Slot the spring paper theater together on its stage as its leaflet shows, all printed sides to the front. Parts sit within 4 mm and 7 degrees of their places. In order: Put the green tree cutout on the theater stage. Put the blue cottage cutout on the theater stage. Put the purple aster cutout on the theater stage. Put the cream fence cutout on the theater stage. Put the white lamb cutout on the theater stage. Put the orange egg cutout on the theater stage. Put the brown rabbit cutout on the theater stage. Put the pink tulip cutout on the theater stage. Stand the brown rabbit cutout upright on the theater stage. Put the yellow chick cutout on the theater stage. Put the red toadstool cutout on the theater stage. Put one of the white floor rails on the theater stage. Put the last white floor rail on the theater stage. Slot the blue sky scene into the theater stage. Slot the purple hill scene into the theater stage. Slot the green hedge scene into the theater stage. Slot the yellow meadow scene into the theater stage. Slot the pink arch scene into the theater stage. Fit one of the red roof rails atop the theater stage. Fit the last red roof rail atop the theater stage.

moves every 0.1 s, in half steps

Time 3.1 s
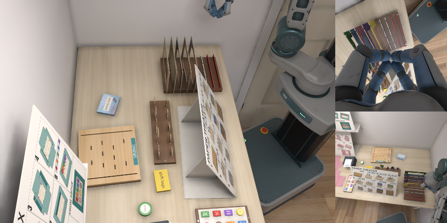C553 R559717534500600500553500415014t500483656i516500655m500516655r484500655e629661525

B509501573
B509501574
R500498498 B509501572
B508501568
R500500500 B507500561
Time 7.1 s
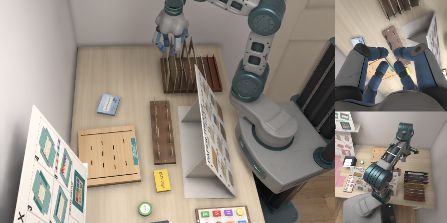C553 R513717485500600500541500409023t500479658i521500658m500521658r479500657e582661466

hold
hold
hold
R500500498
R494508492498504500500
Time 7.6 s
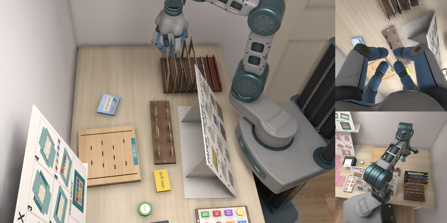C553 R513717485500600500541500409023t500479658i521500658m500521658r479500657e581661466

R483522474496514500500
R469540453494528500500e479500477
R460556431494540500500e473500463
R458572413494550500500e471500455
R461584401494558498500e469500447
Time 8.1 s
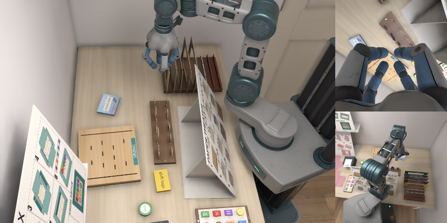C553 R506727473500600496519496402023t500479658i521500658m500521658r479500657e576661459

R471592395496562496500e468500439
R485594394500564496500e474500433
R501592400504564496500e482498430
R514584412506560498500e490498434
R520572425508552500500e496500440
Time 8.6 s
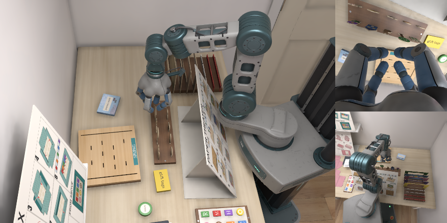C553 R502752446500600495462495408023t500479658i521500658m500521658r478500657e568661442

R524556443508540500500e499500450
R523540461506530500500e501500464
R513524478504518500500e501500478
R506510492
hold
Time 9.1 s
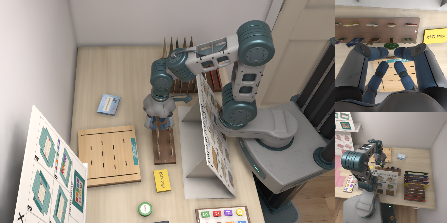C553 R507764435500600500437500423023t500479658i521500658m500521658r478500657e568661434

R500498500
hold
hold
hold
R502514500
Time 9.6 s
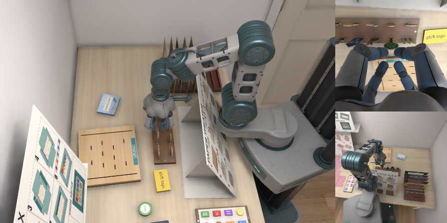C553 R507764435500600500437500422023t500479658i521500658m500521658r478500657e568661434

R502530502
R502538502
R502536502
R502532500
R502530500
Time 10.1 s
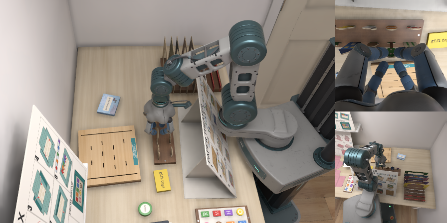C553 R507773435500600500437500422023t500479658i521500658m500521658r478500657e563662434

R502528500
R502526500t500505500i494500500m500495500r505500500
R502518500
R500512500t500505500m500494500
Rt500505500i494500500m500494500r505500500
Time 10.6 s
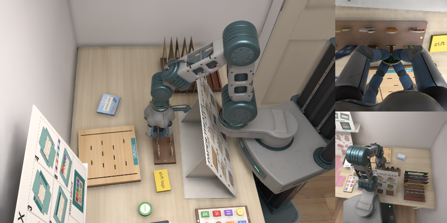C553 R508778435500600500437500422013t500484658i516500658m500516658r483500657e559662434

Rt500505500i494500500m500494500r505500500
Rt500505500i494500500m500494500r505500500
Rt500501499i498500499m500498499r501500499
R500498500t500506496i490500494m500490494r509500495
R500486500t500511493i482500489m500482489r517500490
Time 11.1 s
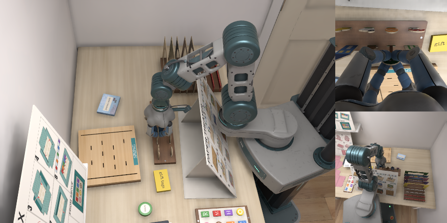C553 R508778435500600500437500422006t500488657i512500658m500513658r486500657e559662434

R496472500t500515491i477500485m500477485r522500486
R482470497t500514492i478500486m500478486r520500487
R462474489t500513493r519500489
R437480478500498500500r519500489
R419482466
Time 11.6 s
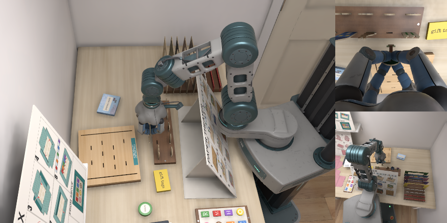C553 R498771432500600500438500422004t500489656i511500657m500512657r488500656e557663433

R409486459500496500500
R403488457
R401490455500496502500
R399490455500494502500
R399490453
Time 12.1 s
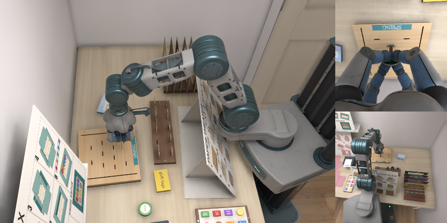C553 R474768421501600500441501420004t500489656i511500657m500512657r488500656e538671427

R401492453500496502500
R407494455498496502500
R415496460
R427500468500498502500
R443506474
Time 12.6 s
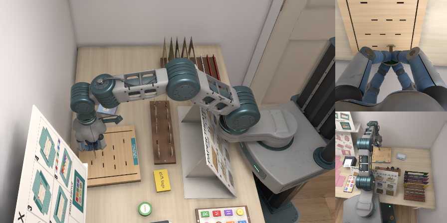C553 R450767410501600500443501418004t500489656i511500657m500512657r488500656e520687421

R468514483
R486520494
R496514500
hold
hold
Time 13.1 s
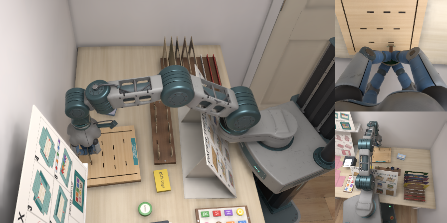C553 R447770408501600500443501418004t500489656i511500657m500512657r488500656e517693419

hold
hold
hold
R502504500500502500500
R504508502
R504510500500502500500
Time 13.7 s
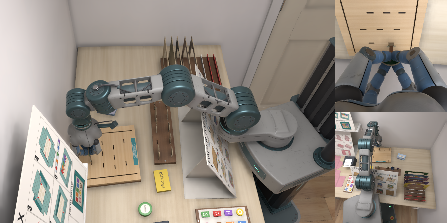C553 R447771408500600500442500418004t500489656i511500657m500512657r488500656e517693419

R502510500
R500510500
R500510500
R500508500
R500506500
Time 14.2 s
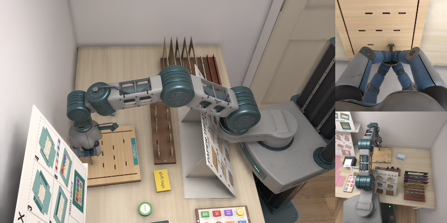C553 R447774408500600500442500419004t500489656i511500657m500512657r488500656e517693419

R500506500
R500506500
R500506500
R500508500
R500510500
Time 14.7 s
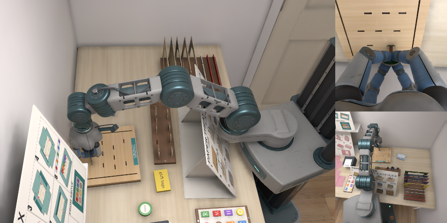C553 R447776408500600500442500419004t500489656i511500657m500512657r488500656e516694419

R500510500
R500508500
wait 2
R500500500t500508496i485500492m501485492r512500493
R500498500t500502499i496500498m500497498r503500498
Rt500498500i502500500m500502500r498500500
R500498500t500496500i504500500m500504500r497500500
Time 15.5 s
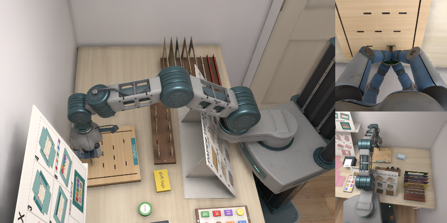C553 R447777408500600500442500419006t500488657i513500657m500513657r487500656e516694419

Rt500495500i506500500m500506500r495500500
Rt500494501i507500500m500506500r494500501
Ri505500500r494500501
Ri502500500m500502500r498500501
R500496500t500497500i502500500m500502500r498500500
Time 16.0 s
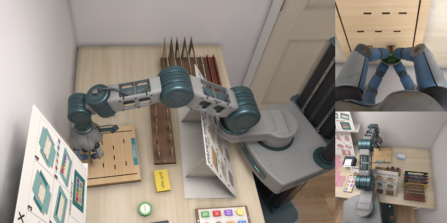C553 R447777408500600500442500419020t500481657i520500657m500520657r480500657e516694419

R500482500m500502500
R500468502
R504458504i501500500r499500500
R510458510
R525470523
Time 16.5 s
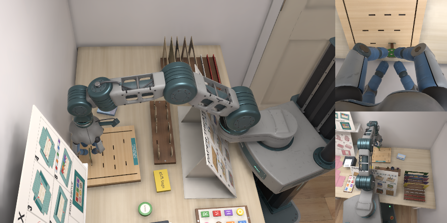C553 R449768410500600500442500419024t500478657i521500657m500521657r479500657e518690420

R539482539500502500500
R554490555
R566494562500502500500
R574496570
R576496574500504498500
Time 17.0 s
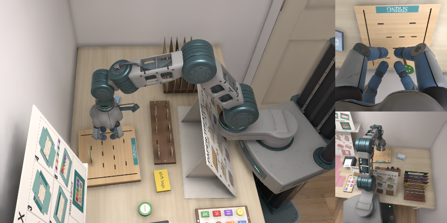C553 R463766423499600500441500419024t500478657i521500657m500522657r479500657e531676428

R576498574
R574500572500504498500
R576500572
R576498574500502498500
R576500574500502498500
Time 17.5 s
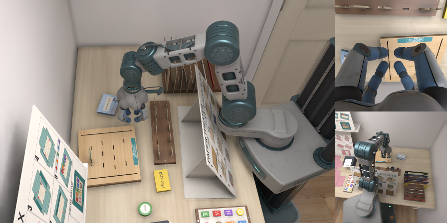C553 R483765443499600500438499421024t500478657i521500657m500522657r479500657e547666438

R574502572500504498500
R570502568
R564502564
R556506554
R543510543
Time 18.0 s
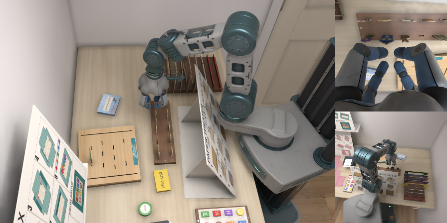C553 R502767461500600499437499422024t500478657i521500657m500522657r479500657e560662445

R527516525
R512522512
R504516504
hold
hold
hold
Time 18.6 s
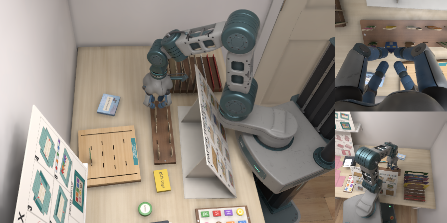C553 R505770464500600500437500422024t500478657i521500657m500522657r479500657e560662446

R500514500
R500530500
R498536500
R500534500
R500530500
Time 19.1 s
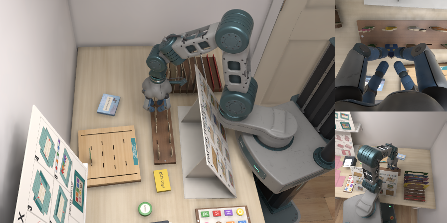C553 R504776464500600500437500422024t500478657i521500657m500522657r479500657e556664448

R500528500502502502500t500505500i495500500m500495500r504500500
R500522500
R500512500i495500500r504500500
Rt500505500i495500500m500495500r505500500
R500502500t500505500i495500500m500495500
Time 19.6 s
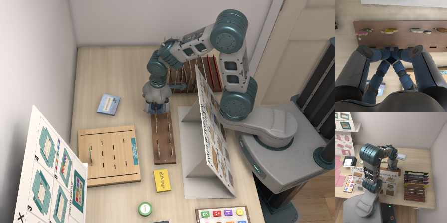C553 R504782464500600500436500423015t500483657i517500657m500517657r482500657e553665449

Rt500505500i495500500m500495500r505500500
Rt500505500i495500500m500495500r505500500
R500498500t500503498i495500497m500495497r505500497
R500486500t500508495i486500492m500486492r513500492
R498474500t500513491i479500486m500479486r521500487
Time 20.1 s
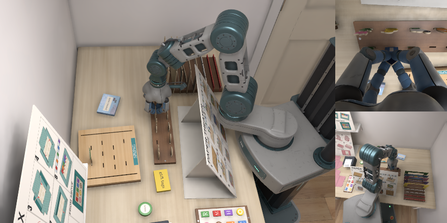C553 R504781464500600500436500423006t500488657i512500657m500513657r487500657e553664448

R486470496i479500486m500479486r520500487
R468474491m500480487r519500488
R447480477500498500500t500512493
R433484464i480500488
R423488450500496500500
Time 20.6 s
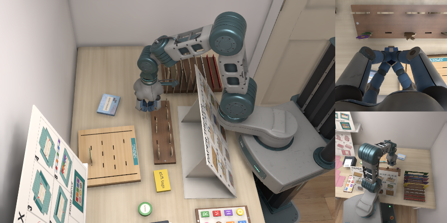C553 R494774460500600500437500422004t500489656i511500656m500512656r488500656e550665446

R416490442
R414492440500496500500
R414492440
R414492440500496502500
R414490440500496502500
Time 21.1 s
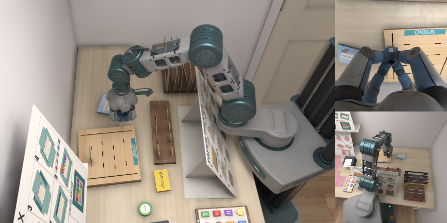C553 R472772444500600501440501420004t500489656i511500656m500512656r488500656e535673438

R416492440500496502500
R416494440
R422496444500498502500
R431498448
R443502460
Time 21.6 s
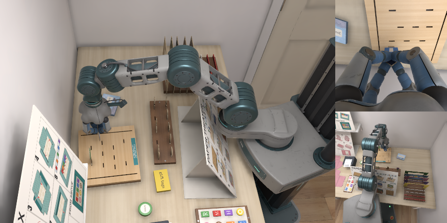C553 R451770429500600501441501419004t500489656i511500656m500512656r488500656e520686430

R455506469
R474514483
R488520492
R496514498
hold
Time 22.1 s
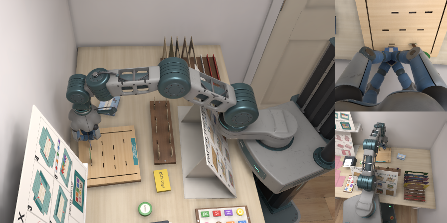C553 R444774424500600501441501419004t500489656i511500656m500512656r488500656e515694428

hold
hold
R500502500
R502508498
R504510496
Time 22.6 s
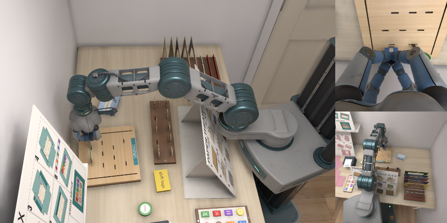C553 R445775424499600501441500419004t500489656i511500656m500512656r488500656e515694428

R502510498
R500510500
R500510500
R500508500
R500506500
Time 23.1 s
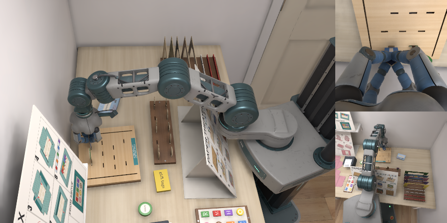C553 R445777424499600501441500419004t500489656i511500656m500512656r488500656e515694428

R500506500
R500506500
R500506500
R500508500
R500510500
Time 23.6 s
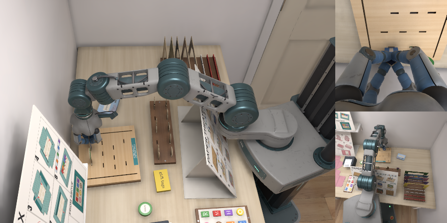C553 R445779424499600501441500419004t500489656i511500656m500512656r488500656e515695428

R500510500
R500508500
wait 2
R500500500t500506497i489500494m500490494r509500495
R500498500t500501500i499500500m500500501r499500500
Rt500498500i502500500m500502500r498500500
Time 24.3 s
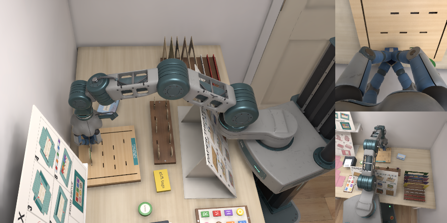C553 R445780424499600501441500419005t500489656i512500657m500512656r488500656e515695428

Rt500496500i504500500m500504500r496500500
Rt500494500i506500500m500506500r495500500
Rt500493501i507500500m500506500r494500501
hold
Ri503500500
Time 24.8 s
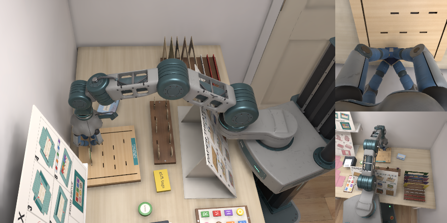C553 R445780424499600501441500419020t500480657i519500657m500519657r481500657e515695428

Rr499500500
hold
Rt500499500i501500500m500501500r499500500
R500488500
R500472500
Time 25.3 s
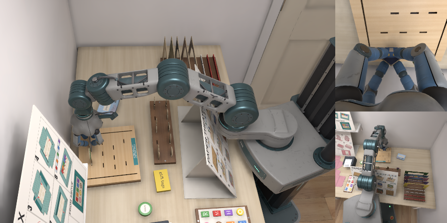C553 R445779424499600501441500419023t500479657i521500657m500521657r479500657e515695428

R502458500
R504454504
R514462514
R531478529
R547488547498500500500
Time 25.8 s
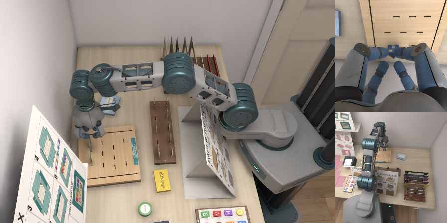C553 R448770427499600501442500419023t500479657i521500657m500521657r479500657e519688429

R562494560498502502500
R572498568498502504500
R576500570500502504500
R578500572500504504500
R578502574500504504500
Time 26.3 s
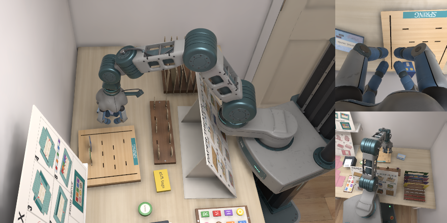C553 R464769442495600500440497420023t500479657i521500657m500521657r479500657e535673439

R580502574498504504500
R578502572
R578502572498502502500
R578504572500504504500
R576504570
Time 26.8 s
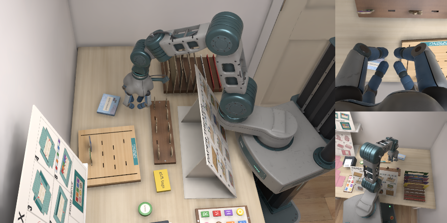C553 R487770464490600499438493422023t500479657i521500657m500521657r479500657e551665448

R570506566500502500500
R562508556
R553508547500500500500
R539512531
R520518515
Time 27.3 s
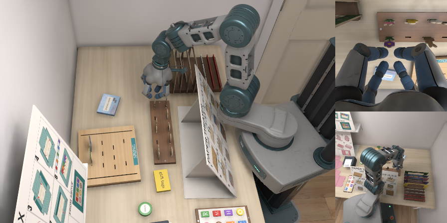C553 R502772478489599499437492422023t500479657i521500657m500521657r479500657e560663454

R508518506
hold
hold
hold
R498502500
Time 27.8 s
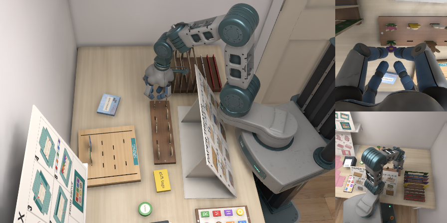C553 R503774478489599499437493422023t500479657i521500657m500521657r479500657e560663454

R498516500
R500530500
R500540500498502500500
R500540500t500505500i496500500m500496500r505500500
R500530500500500500500
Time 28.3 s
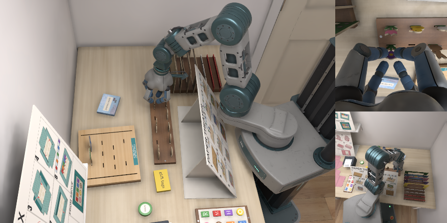C553 R503782478490599498437492423022t500479657i521500657m500520657r479500657e554665457

R500516500t500505500i496500500
Rt500505500i496500500m500496500r505500500
Rt500505500i496500500m500496500r505500500
Rt500505500i496500500m500496500r505500500
R500500500t500501500i496500500m500496500r500500499
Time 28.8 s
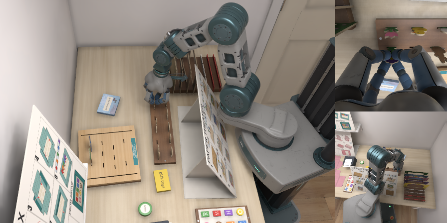C553 R503784478490599499437492423009t500487658i515500657m500515657r486500658e553666458

R500498500t500500499i495500500m500500501r499500499
R500488500t500505498i496500498m500496498r506500497
R498476498t500511495i489500493m500488493r516500493
R492472484t500515492i481500488m500479487r523500488
R481474469t500515491i480500487m500478486r523500486
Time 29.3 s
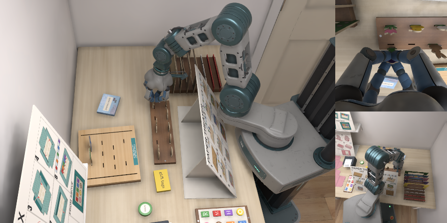C553 R503780477490599499437492423004t500489657i512500656m500512656r488500657e555664456

R469480449m500480488r522500487
R458486433m500482489
R450490421500498500500t500514492i482500489
R448490413500496498500
R446490411500496498500
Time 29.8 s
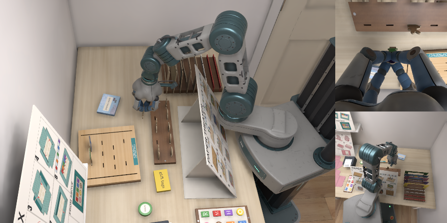C553 R491776459490600499438493422002t500489657i511500656m500511656r488500657e551665446

R445492409500496500500
R445494409500496500500
R446492411500496500500
R446492411500496500500
R446492411498496500500
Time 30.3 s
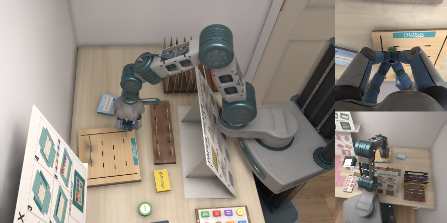C553 R477774436491600499441494420003t500489657i511500656m500511656r488500657e542668434

R445494409498496500500
R445494411
R450496417500498500500
R456498427
R462502441
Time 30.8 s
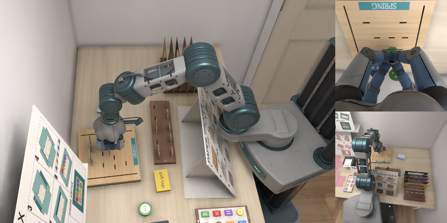C553 R463773413492600498442494419003t500489657i511500656m500511656r488500657e532675423

R471508453
R483516472
R494520488i482499489m499482489r521499487
Ri482499489m499482489r521499487
R500504500i482499489m499482489r521499487
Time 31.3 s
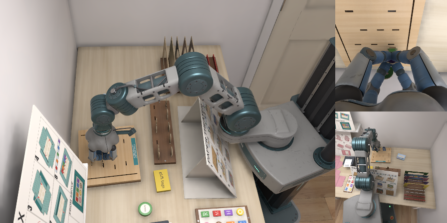C553 R459776406492600498442494418003t500489657i511500656m500511656r488500657e528679419

Ri482499489m499482489r521499487
Ri482499489m499482489r521499487
R500500502i482499489m498482489r521499487
R500504502504502500500i482499489m498482489r521499487
R502508504506502498500i482499489m498482489r521499487
R502510502i482499489m498482489r522499487
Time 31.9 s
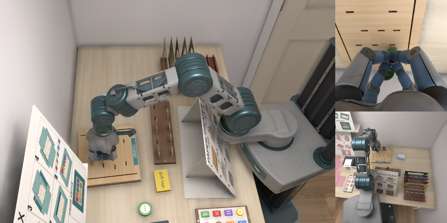C553 R459777407493600500442496419003t500489657i511500656m500511656r488500657e527680418

R500510502i482499489m498482489r522499487
R500510500i482499489m498482489r522499487
R500508500i482499489m498482489r522499487
R500506500i482499489m498482489r522499487
R500504500i482499489m498482489r522499487
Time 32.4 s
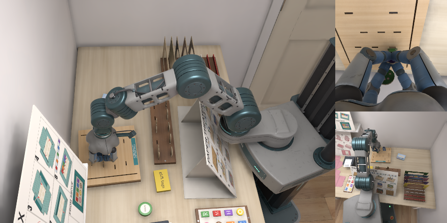C553 R459779407493600500442496419003t500489657i511500656m500511656r488500657e527681418

R500506500i482499489m498482489r522499487
R500508500i482498489m498482489r522498487
R500508500t499514492i482498489m498482489r522498487
R500510500t499514492i482498489m498482489r522498486
R500510500t499514492i482498489m498482489r522498486
